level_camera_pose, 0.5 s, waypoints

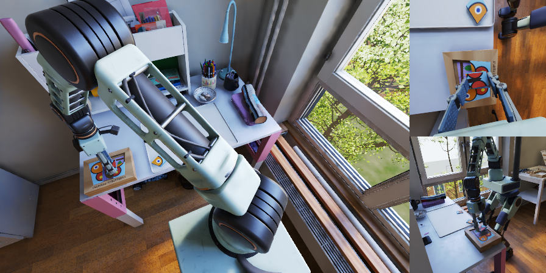R -379 644 318, 0 99 -13, 56 -10 -82, 53. Base. Head -22 55. Camera 728, 0 82 57, 100 0 0
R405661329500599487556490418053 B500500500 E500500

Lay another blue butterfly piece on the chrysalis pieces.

R402662324497599486541489410050
